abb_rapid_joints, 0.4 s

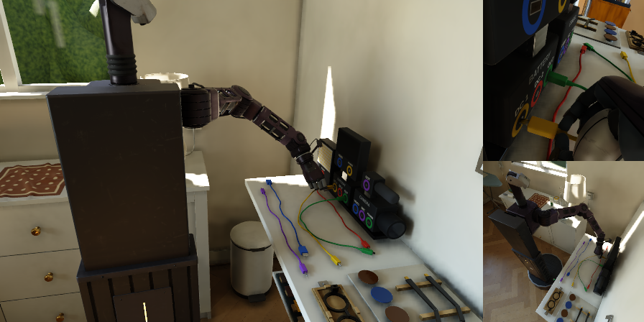R joints 84 32 128 79 29 36 -51, 155 -627 39, -7 -44 -89, -99 13 1, 0, tips 13 31 90, 16 46 92, 6 37 53, -8 36 47, -19 35 43. Torso joints 723. Base. Camera -788 -73 592, 89 -23 -39, -25 -97 1
MoveAbsJ [84.0,31.5,127.9,79.1,28.7,35.6,-50.6], vmax, fine, tool0;
g_MoveTo 0.0;
Set_thumb [13.2,30.9,90.2];
Set_index [15.6,45.6,91.7];
Set_middle [5.8,37.5,53.4];
Set_ring [-8.1,36.2,47.4];
Set_little [-18.6,35.2,43.0];
Set_torso [722.9];
Set_base [0.0,0.0,0.0];

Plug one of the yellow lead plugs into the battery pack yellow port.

MoveAbsJ [79.1,30.7,126.5,74.0,26.9,41.4,-48.0], vmax, fine, tool0;
Set_thumb [15.1,35.7,87.5];
Set_index [16.4,39.9,89.5];
Set_middle [5.8,37.8,52.8];
Set_ring [-8.2,36.0,47.7];
Set_little [-18.4,35.3,42.8];
Set_base [0.0,0.1,0.0];
